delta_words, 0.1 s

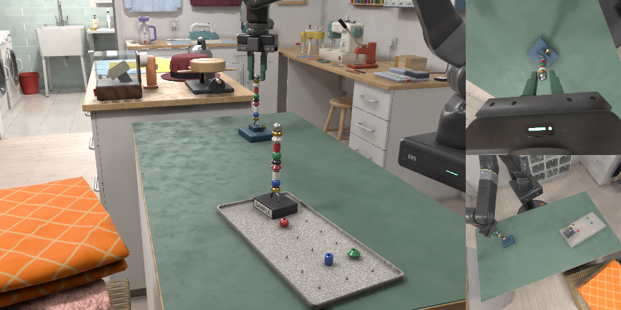R 71 218 1306, 0 100 0, 93 0 -36, 24. Base. Camera 407, 0 34 94, 100 0 0

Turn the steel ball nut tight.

R right 0 close 24 B500500500
